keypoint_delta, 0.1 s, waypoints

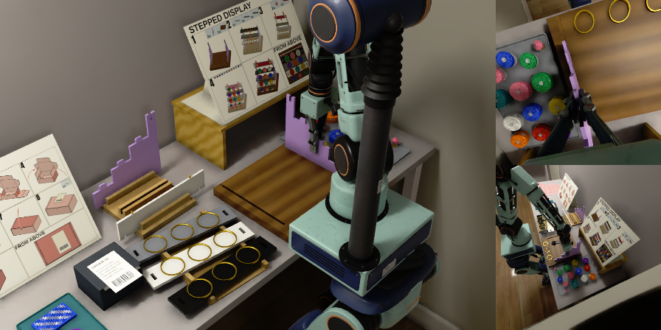R 187 1117 1557, 0 100 1, -70 0 -71, 5. Base. Camera 1206, -1 61 79, 100 1 0

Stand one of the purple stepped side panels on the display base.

R500499500517500517483500483 B500500500
